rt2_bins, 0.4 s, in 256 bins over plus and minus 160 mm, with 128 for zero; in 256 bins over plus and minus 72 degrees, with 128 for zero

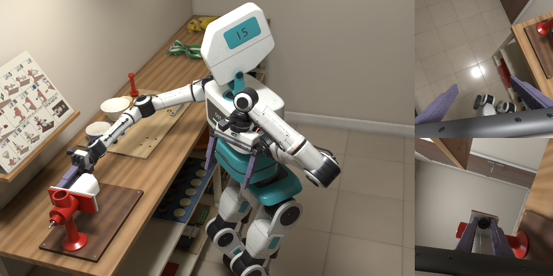R 771 -50 174, 72 70 -1, 7 -9 -99, 31. L 297 345 323, 30 0 -96, 48 -86 15, 128. Base. Camera 809 1389 1264, -33 -76 -56, -89 44 -7

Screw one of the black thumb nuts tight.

0 128 128 128 60 73 148 193 128 128 128 128 128 128 0 128 128 128
